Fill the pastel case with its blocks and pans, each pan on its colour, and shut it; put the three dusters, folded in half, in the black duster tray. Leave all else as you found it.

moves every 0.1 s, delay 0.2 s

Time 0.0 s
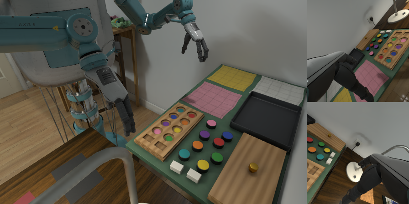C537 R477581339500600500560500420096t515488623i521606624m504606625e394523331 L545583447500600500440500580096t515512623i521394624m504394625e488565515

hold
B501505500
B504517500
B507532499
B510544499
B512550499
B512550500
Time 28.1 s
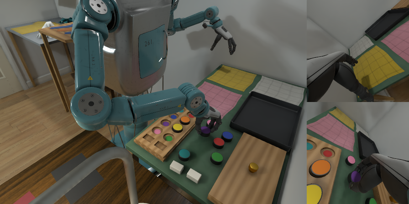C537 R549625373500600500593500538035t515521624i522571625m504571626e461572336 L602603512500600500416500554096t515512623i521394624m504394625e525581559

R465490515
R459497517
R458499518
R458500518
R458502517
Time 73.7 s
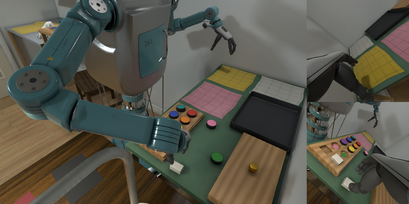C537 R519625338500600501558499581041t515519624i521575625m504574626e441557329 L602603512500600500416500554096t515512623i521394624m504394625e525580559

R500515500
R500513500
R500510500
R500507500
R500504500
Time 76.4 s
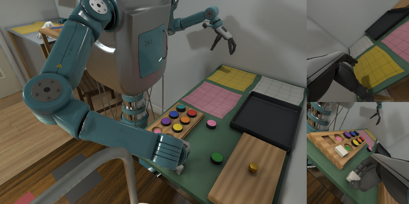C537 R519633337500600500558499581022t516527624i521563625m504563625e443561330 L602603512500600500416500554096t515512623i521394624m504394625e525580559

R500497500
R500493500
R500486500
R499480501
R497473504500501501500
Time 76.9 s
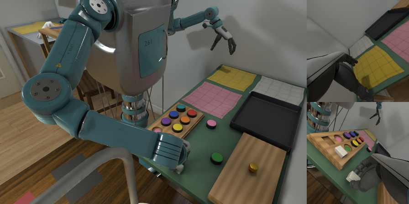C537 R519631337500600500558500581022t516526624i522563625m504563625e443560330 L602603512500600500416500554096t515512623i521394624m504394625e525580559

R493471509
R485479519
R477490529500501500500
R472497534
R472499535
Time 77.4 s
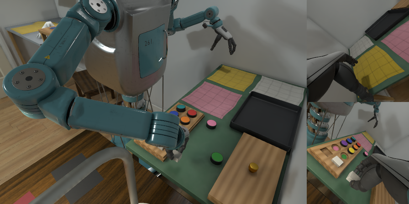C537 R514619343499600500559500581022t516526624i522563625m504563625e434552329 L603603512500600500416500554096t515512623i521394624m504394625e525580559

R472500534
R472501534501501500500
R475505531
R479509527500501500500
R487515517
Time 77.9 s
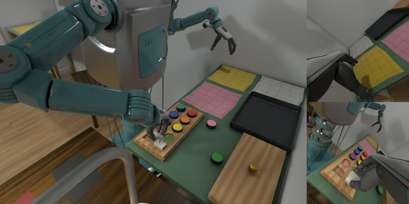C537 R500619362500600500560500580022t516526624i522563625m504563625e422543331 L602603512500600500416500554096t515512623i521394624m504394625e525580559

R494519507
R498516501
R500510500
R500504500
R500502500
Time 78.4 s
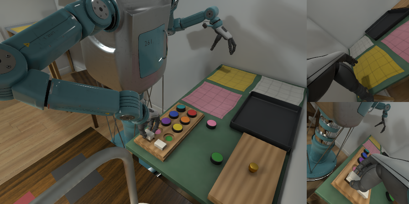C537 R495627368500600500561501579022t516526624i522563625m504563625e422546332 L602603512500600500416500554096t515512623i521394624m504394625e525580559

Rt499511498i499495499
hold
hold
hold
hold
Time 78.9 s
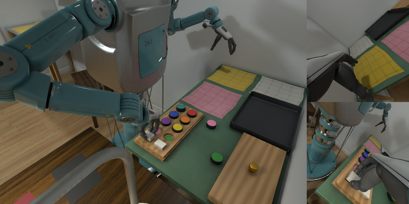C537 R495628368500600500561501579022t515527624i521563625m504563625e422546332 L602603512500600500416500554096t515512623i521394624m504394625e525580559

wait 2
R501502500
R501503500
R500503500
R500503500
R500504500
R500504500
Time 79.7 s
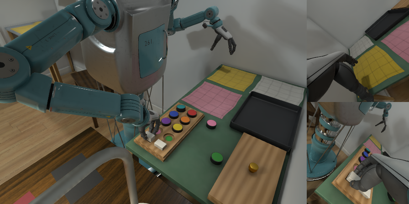C537 R495629368500600500561501579022t515527624i521563625m504563625e422547332 L602603512500600500416500554096t515512623i521394624m504394625e525580559

R500499500
hold
hold
R500501500
hold
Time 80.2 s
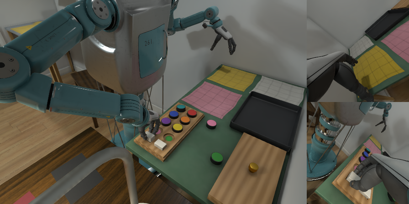C537 R495629368500600500561501579022t515526625i521563625m504563625e422547332 L602603512500600500416500554096t515512623i521394624m504394625e525580559

hold
hold
R500500500
hold
R499500501
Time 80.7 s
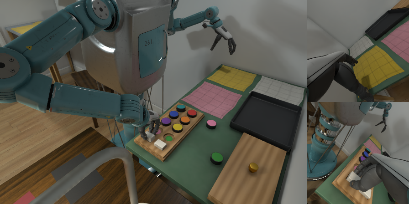C537 R495629368500600500561500579022t515526625i521563625m504563625e422547332 L602603512500600500416500554096t515512623i521394624m504394625e525580559

hold
hold
R500501500
R500502500
R500502500
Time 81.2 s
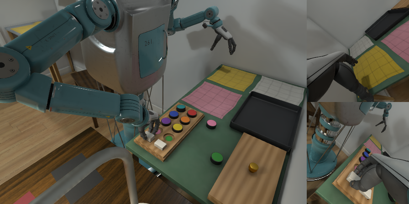C537 R495629368500600500561501579022t515526625i521563625m504563625e422547332 L602603512500600500416500554096t515512623i521394624m504394625e525580559

R500502500
R500502500
R500502500
hold
R500501500
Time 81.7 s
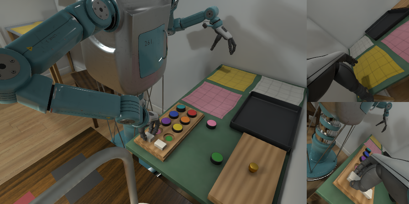C537 R495630368500600500561500579022t515526625i521563625m504563625e422547332 L602603512500600500416500554096t515512623i521394624m504394625e525580559

hold
hold
Rt500510497m501496498
Rt500505499i500498499m500498499
Rt500499500i500501500m499500500
Rt500499500m500501500
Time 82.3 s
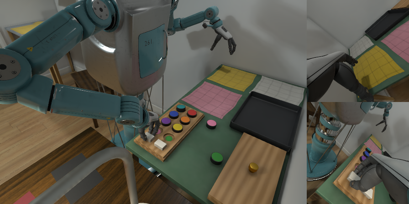C537 R495630368500600500561501579022t515526624i521563625m504563625e422547332 L602603512500600500416500554096t515512623i521394624m504394625e525580559

Rt500498500i500502500m500502500
Rt500498500i500502500m500503500
Rt500496500i500504500m500504500
Rt500492500i500510500m500510500
Rt500489500i500514500m501514500
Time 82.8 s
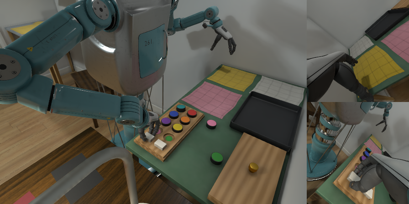C537 R495630368500600500561501579029t515523625i521566625m503566625e422547332 L602603512500600500416500554096t515512623i521394624m504394625e525580559

Rt500492500
hold
hold
hold
hold
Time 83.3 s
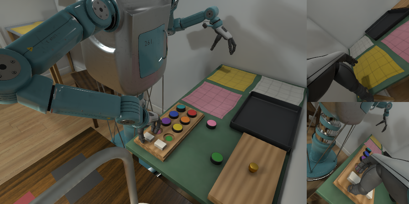C537 R495630368500600500561501579052t515513625i521580625m504580626e422547332 L602603512500600500416500554096t515512623i521394624m504394625e525580559

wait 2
R500497500t500501500
R500492500
R501485501
R504481504500501500500
R514483511500503500500
R524488519500505500500
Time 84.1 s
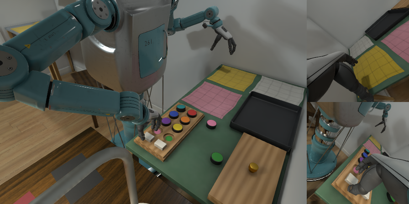C537 R496625369500600500561501579052t515514625i521580625m504580625e422545332 L602603512500600500416500554096t515512623i521394624m504394625e525580559

R529494524500510500500
R529498525500514500500
R528500525501517500500
R528500525501518499500
R526500526500518499500
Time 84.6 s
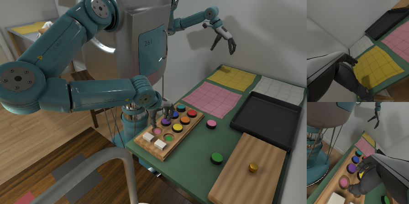C537 R510622381499600500576501565052t515514625i521580625m504580625e431557332 L602603512500600500416500554096t515512623i521394624m504394625e525580559

R524500528500518500500
R522500529500518500500
R520500531500517499500
R519500533500516499500
R518501534500514500500
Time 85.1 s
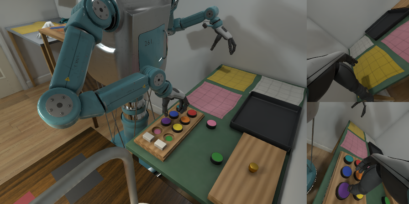C537 R523622395500600500593500538052t515514625i521580625m504580625e444578340 L602603512500600500416500554096t515512623i521394624m504394625e525580559

R517503531500509500500
R514506527500504499500
R509509518
R505511510
R502512504e501502502
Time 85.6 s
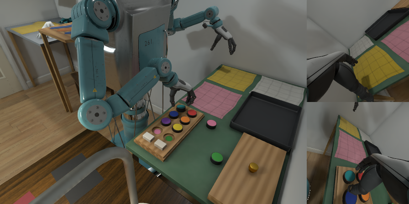C537 R531624410500600500597500524052t515514625i521580625m504580625e456592354 L602603512500600500416500554096t515512623i521394624m504394625e525580559

R500512501e499500500
R500510500e497500500
R500508500500500500500
hold
hold
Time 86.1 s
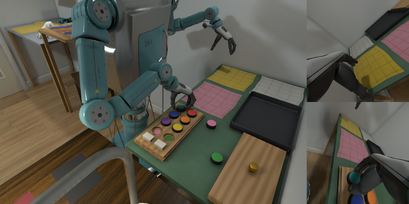C537 R531630411500600500597500524052t515514625i521580625m504580625e455593355 L602603512500600500416500554096t515512623i521394624m504394625e525580559

hold
R500500500t500505500i500495500m500495500
R500501500
Ri500495500m500495500
Rt500504500i500495500m500495500
Rt500504500i500495500m500495500
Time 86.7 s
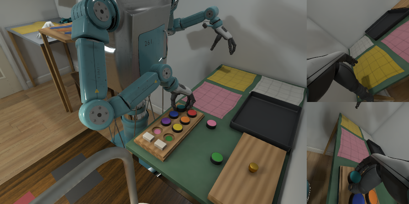C537 R531630411500600500597500524043t515518625i521576625m504576625e455593355 L602603512500600500416500554096t515512623i521394624m504394625e525580559

Rt500504500i500495500m500495500
Rt501500500i501500500m500498500
Rt501504499i500498499m500499499
Rt501508498i500495499m500498499
Rt500512498i499493499m500497499
Rt500510498
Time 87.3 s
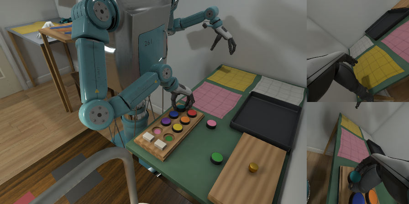C537 R531630411500600500597500524037t515520625i521573625m504572625e455593355 L602603512500600500416500554096t515512623i521394624m504394625e525580559

Rt500510498i500493499m500496499
hold
hold
R500499500501500500500
R500498499503500501500
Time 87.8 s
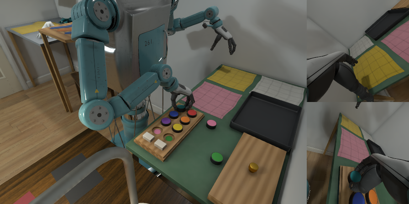C537 R531630411500600500597500524035t515522624i521572625m504572625e455593355 L602603512500600500416500554096t515512623i521394624m504394625e525580559

R500498499506500501500
R500499498508500501500
R500500498508500500500
R500500498507500500500
R500500499506500501500
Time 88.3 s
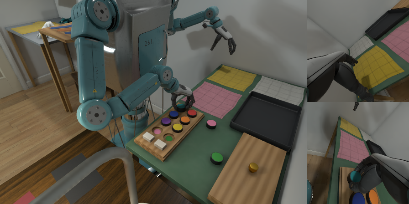C537 R531630411499600509597498524035t515522624i522572625m504572625e453591352 L602603512500600500416500554096t515512623i521394624m504394625e525580559

R500501500
R500501500502500500500
hold
hold
hold
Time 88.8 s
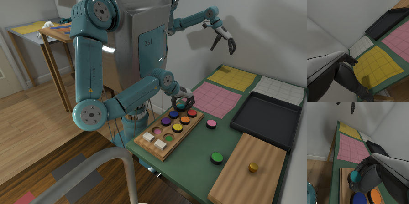C537 R531630411499599517597497524035t515522624i522572625m504572625e451590351 L602603512500600500416500554096t515512623i521394624m504394625e525580559

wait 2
Rt501505499i499496499m500498499
Rt500499500i500499500m500499500
Ri500501500m500501500
Rt500499500i500502500m500502500
Rt500498500i500503500m500503500
Rt500497500i500503500m500503500
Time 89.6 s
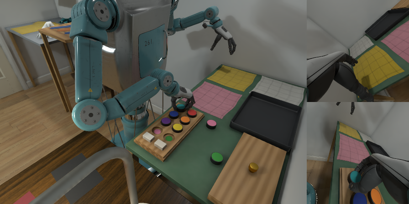C537 R531630411499599517597497524038t515520624i521573626m504572625e451590351 L602603512500600500416500554096t515512623i521394624m504394625e525580559

Rt500494500i500506500m500506500
hold
Ri500503500
hold
hold
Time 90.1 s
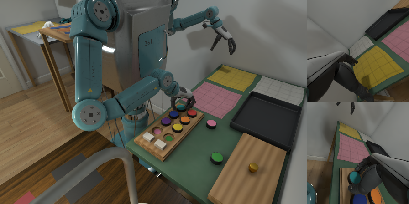C537 R531630411499599517597497524050t515514624i521580626m504579625e451590351 L602603512500600500416500554096t515512623i521394624m504394625e525580559

hold
R500497500i500501500m500501500
R500493500
R501487500
R502482499
R510480493499501500500
R519482487497502500500
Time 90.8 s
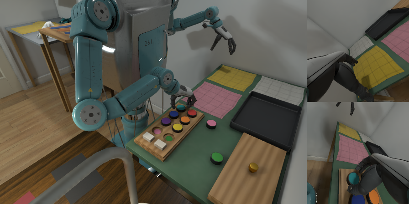C537 R531626411499599517597497524052t515514624i521580626m504580625e453589350 L602603512500600500416500554096t515512623i521394624m504394625e525580559

R528490481495504500500
R533497477494505500500
R535499475493506500500
R535499475493506500500
R534501476493506499500
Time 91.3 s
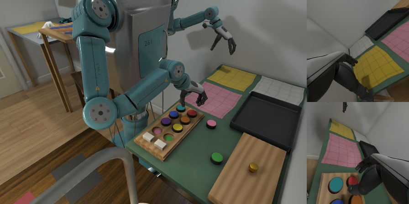C537 R544620401499600510598499518052t515514624i521580626m504580625e465587349 L602603512500600500416500554096t515512623i521394624m504394625e525580559

R533503477494506499500
R526511482
R517519488498501500500
R508521494e500501502
R502519498e497502502
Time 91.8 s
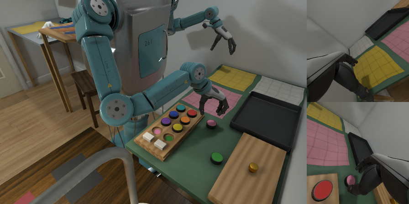C537 R560623389500600500600500509052t515514624i521580626m504580625e474586351 L603603512500600500416500554096t515512623i521394624m504394625e525580559

R500516500e496504502
R499514500e496504503
R500510500e497503502
R500508500e498502502
Re499502501
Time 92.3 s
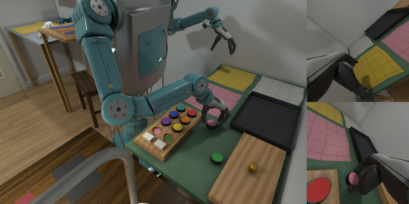C537 R561632388500600500600500509052t515514624i521580626m504580625e473587353 L603603512500600500416500554096t515512623i521394624m504394625e525580559

hold
hold
hold
Rt500505500i500495500m500495500
hold
Rt500505500i500495500m500495500
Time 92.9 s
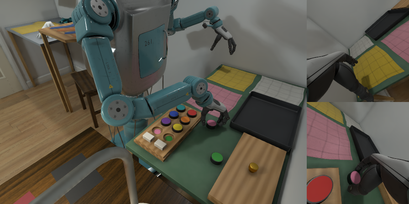C537 R561634388500600500600500509052t515514624i521580626m504580625e472588353 L602603512500600500416500554096t515512623i521394624m504394625e525580559

Rt500504500i500495500m500495500
Rt500504500i500494500m500495500
Ri500494500m500495500
Rt500499500i500499500m500495500
Rt500501500i500498500m500499500
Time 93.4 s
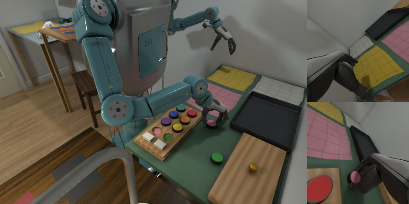C537 R561634388500600500600500509037t515520624i521572626m504572625e472588353 L602603512500600500416500554096t515512623i521394624m504394625e525580559

Rt501506499i500496499
Rt501511498i499494498m500499499
Rt501509499i499495499
Ri499494499m500497499
Ri500494499
Rt500508499i500493499
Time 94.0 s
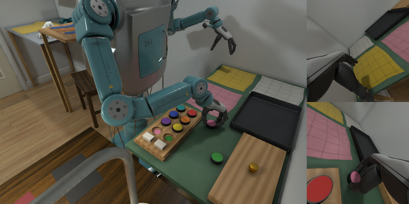C537 R561634388500600500600500509036t515521624i521571625m504571625e472588353 L602603512500600500416500554096t515512623i521394624m504394625e525580559

hold
R500499500t500509498
R500496500
R500490500
R500484500m500497499
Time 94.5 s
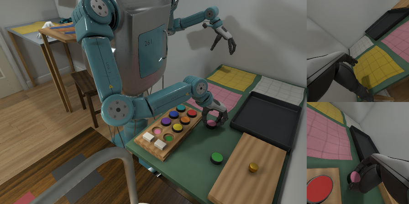C537 R561633388500600500600500509035t515520624i521571626m504571625e472588353 L602603512500600500416500554096t515512623i521394624m504394625e525580559

R495480498
R487477494t501510498i500493498
R477481489
R468491485
R463499482500499500500t501511498
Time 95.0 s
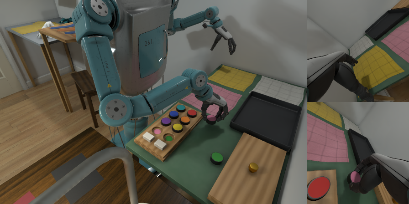C537 R558624387500600499600500509035t515521624i521571625m504570625e469585348 L603603512500600500416500554096t515512623i521394624m504394625e525580559

R461501482i499493499
R461501482
R461501482
R461502482501499500500e458473485
R461502483
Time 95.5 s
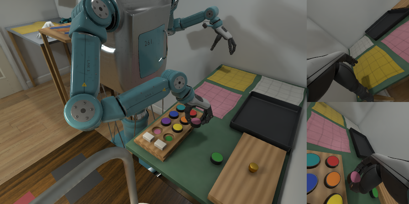C537 R537623378501600499599499510035t515521624i521571626m504571625e447578340 L602603512500600500416500554096t515512623i521394624m504394625e525580559

R459502490
R459502499
R461502507
R465503511500499501500
R471504512
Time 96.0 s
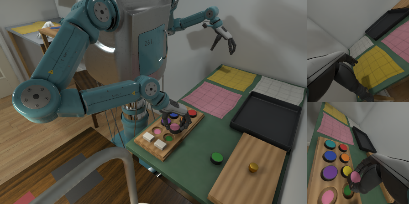C537 R516624373501600500599499511035t515521624i521571626m504570625e427563336 L602603512500600500416500554096t515512623i521394624m504394625e525580559

R477507510
R485508507
R494508503
R499505500
R500503500
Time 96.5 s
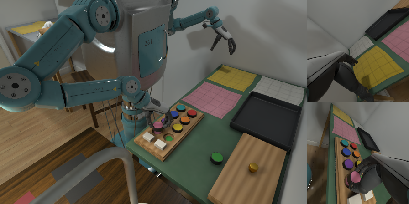C537 R504627378500600500599500512035t515521624i521571626m504570625e420559337 L602603512500600500416500554096t515512623i521394624m504394625e525580559

hold
R500500500
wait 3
R501500499
R501501499
R500502499
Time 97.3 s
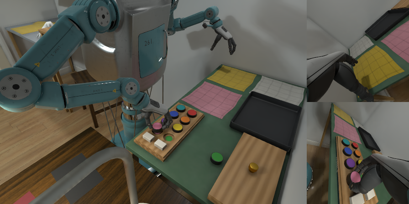C537 R504628378500600500599500512035t515521624i521571626m504570625e420559337 L602603512500600500416500554096t515512623i521394624m504394625e525580559

R500503500500499500500
R500504500
R500504500
R500503500
R500502500
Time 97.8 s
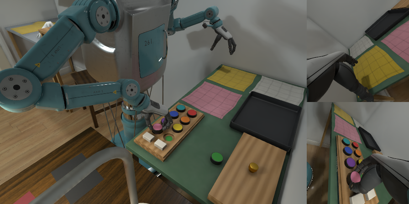C537 R504629378500600500599500513035t515521624i521571626m504570625e421560337 L602603512500600500416500554096t515512623i521394624m504394625e525580559

hold
hold
hold
Rt500505499i500496499m500498499
Rt501500500i500499500m500499500
Rt500499500i500501500m500501500
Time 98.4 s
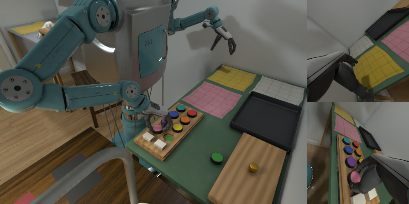C537 R504630378500600500599500513035t515521624i521571626m504571625e421560337 L602603512500600500416500554096t515512623i521394624m504394625e525580559

Rt500499500i500502500m500502500
Rt500498500i500503500m500503500
Rt500497500i500503500m500503500
Rt500495500i500507500m500507500
Rt500497500
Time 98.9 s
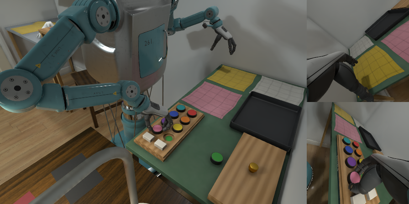C537 R504630378500600500599500513041t515518624i521574626m504573625e421560337 L602603512500600500416500554096t515512623i521394624m504394625e525580559

Ri500504500
hold
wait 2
R500497500t500499500i500501500m500501500
R501493500
R504487498
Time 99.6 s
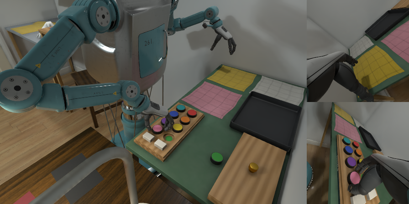C537 R504629378500600500599500513050t515514624i521580626m504579625e421560337 L602603512500600500416500554096t515512623i521394624m504394625e525580559

R508483494
R517486487500498500500
R527491481500494500500
R532495478500489500500
R533496478500485500500
